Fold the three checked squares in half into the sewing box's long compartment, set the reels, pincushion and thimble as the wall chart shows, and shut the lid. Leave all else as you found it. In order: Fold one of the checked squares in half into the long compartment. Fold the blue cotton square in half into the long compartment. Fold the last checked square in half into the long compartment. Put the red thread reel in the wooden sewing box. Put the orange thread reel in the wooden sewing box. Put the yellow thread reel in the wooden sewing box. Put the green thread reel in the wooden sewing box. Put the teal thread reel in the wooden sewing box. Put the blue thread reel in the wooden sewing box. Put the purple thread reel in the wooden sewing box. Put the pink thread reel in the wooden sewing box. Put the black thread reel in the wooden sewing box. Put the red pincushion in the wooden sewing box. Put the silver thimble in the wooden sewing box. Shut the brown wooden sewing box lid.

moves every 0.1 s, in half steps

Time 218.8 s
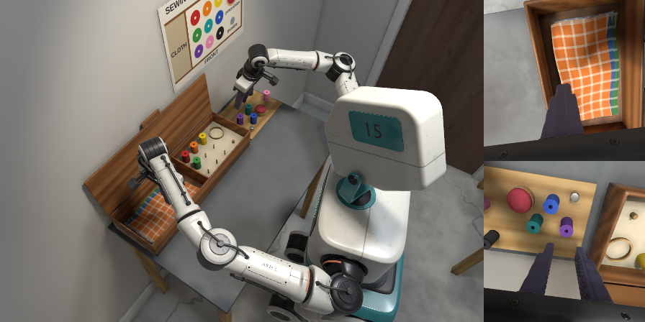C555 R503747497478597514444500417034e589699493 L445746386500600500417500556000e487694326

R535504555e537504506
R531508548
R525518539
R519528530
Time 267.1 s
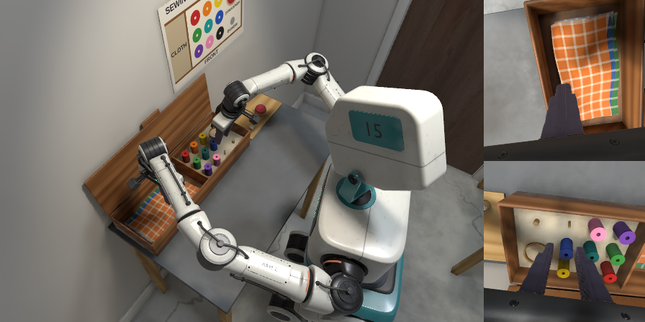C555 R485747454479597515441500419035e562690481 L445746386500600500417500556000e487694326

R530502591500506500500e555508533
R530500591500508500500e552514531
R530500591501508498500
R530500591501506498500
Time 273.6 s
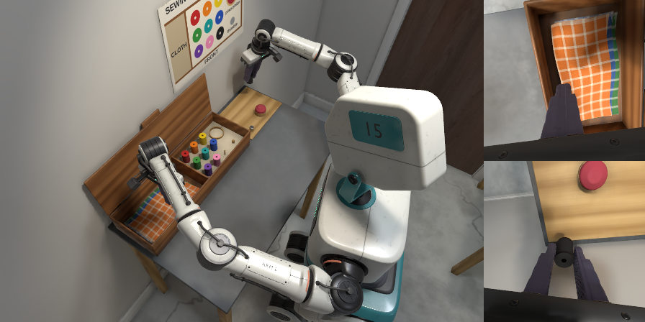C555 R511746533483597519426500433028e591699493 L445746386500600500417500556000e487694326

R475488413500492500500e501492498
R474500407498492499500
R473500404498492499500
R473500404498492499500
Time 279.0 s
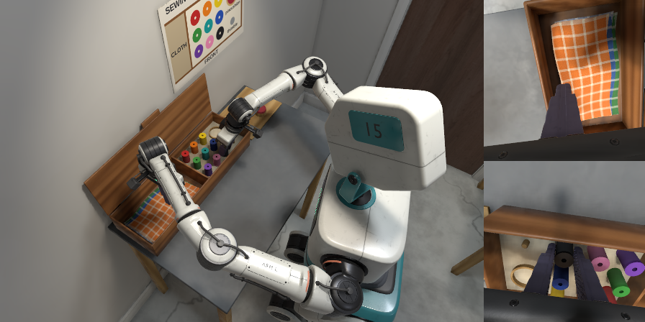C555 R487762448479597514444500417028e563696483 L445746386500600500417500556000e487694326

hold
hold
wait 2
R500494500
R500486500
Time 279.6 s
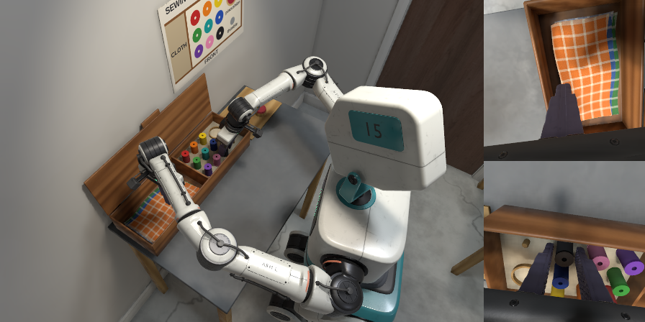C555 R487761449479597514444500417035e563695483 L445746386500600500417500556000e487694326

R500476500
R500468500
R500460500
R502456501
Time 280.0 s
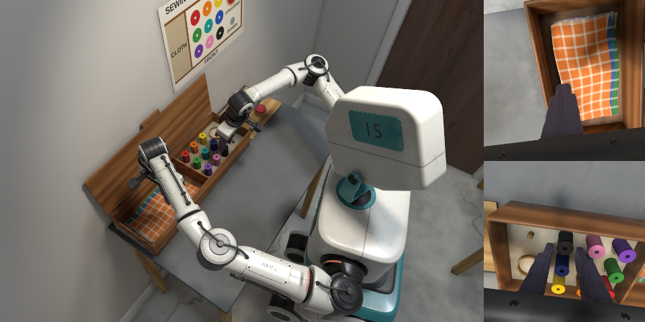C555 R487754449479597514444500417035e563693482 L445746386500600500417500556000e487694326

R501472498
R500490500
hold
hold
R500494500500500500525
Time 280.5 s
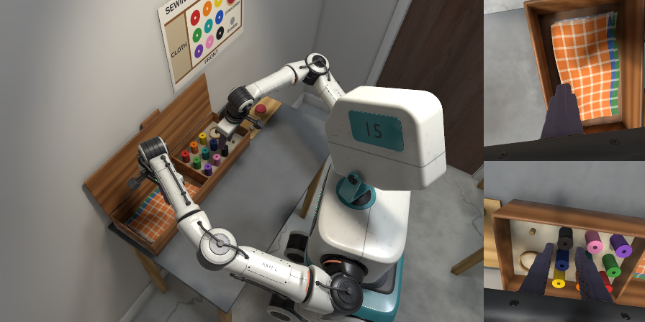C555 R487750449479597514444500417035e563691482 L445746386500600500417500556000e487694326

R501488503
R507486512e511488502
R514488522
R520492531
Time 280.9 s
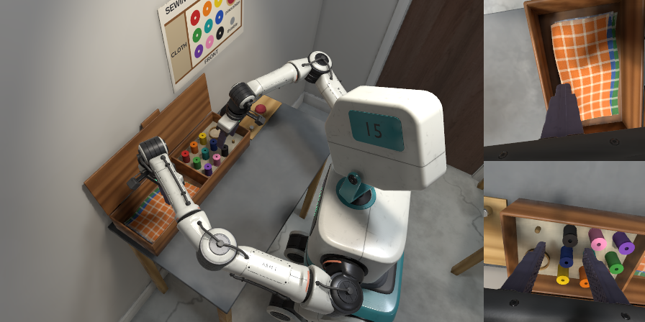C555 R488748450479597514444500417060e566690483 L445746386500600500417500556000e487694326

R523498540
R528500551
R535500558
R540500566
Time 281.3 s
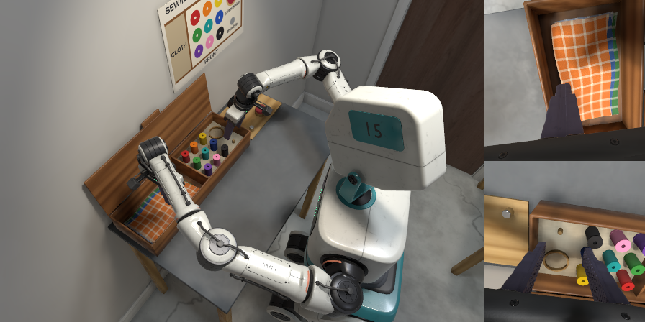C555 R494747460478597514444500417060e576692488 L445746386500600500417500556000e487694326

R544500571
R546500578
R548500579
R546500578
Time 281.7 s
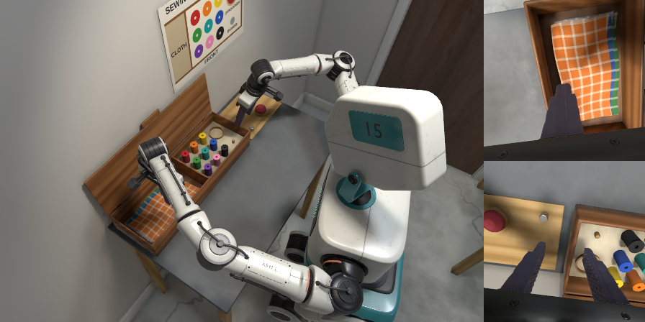C555 R506747479478597514444499417060e590698493 L445746386500600500417500556000e487694326

R544500574503500499500
R542500570e554512506
R540500566
R536502561
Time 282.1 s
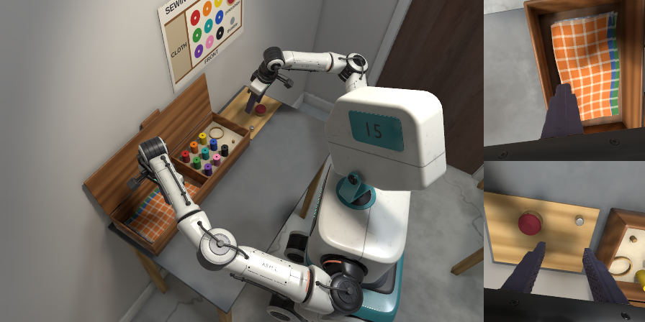C555 R515747494478597514445500417060e602701494 L445746386500600500417500556000e487694326

R534504557
R531512550
R527520542
R519528532
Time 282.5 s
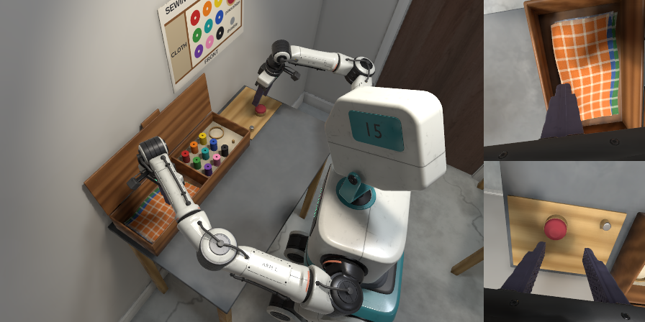C555 R522750506479597514445500417060e609705495 L445746386500600500417500556000e487694326

R511534522
R507534512
R504532505
R501528503
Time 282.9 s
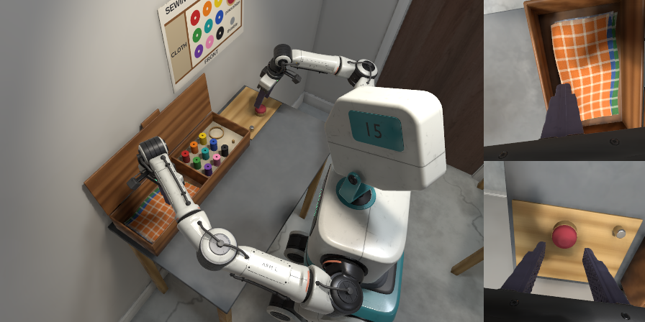C555 R524757509479597515444500417060e612707494 L445746386500600500417500556000e487694326

R501524503
R500518500
R501512498
hold
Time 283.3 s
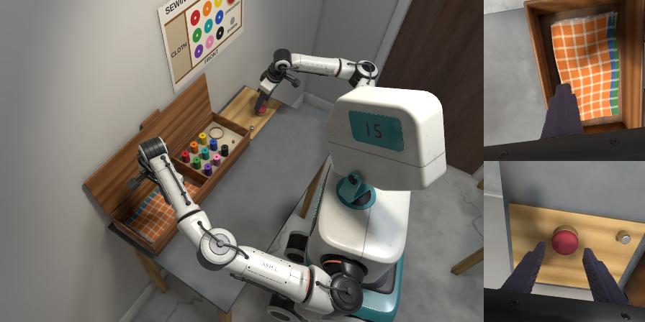C555 R524762509479597515444500417060e613708494 L445746386500600500417500556000e487694326

R500502500
hold
hold
R500504500
